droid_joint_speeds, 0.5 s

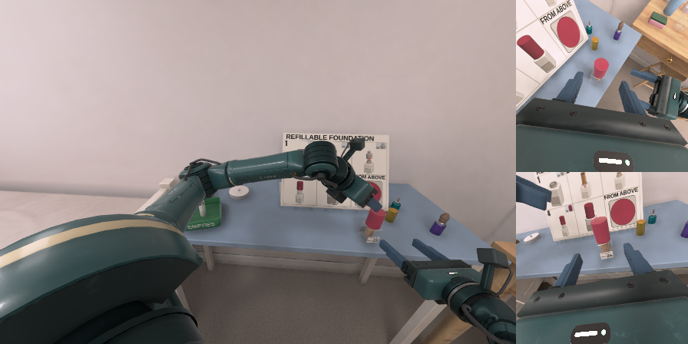R joints 24 10 -27 105 -140 45 -15, 556 16 852, 67 71 -21, 73 -69 0, 76. L joints 75 48 -64 116 -125 68 40, 550 125 944, 70 -34 -63, -44 -90 -1, 66. Torso joints 255. Base. Head 44 27. Camera 94 64 1212, 63 62 -46, 70 -71 0

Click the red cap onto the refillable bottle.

done
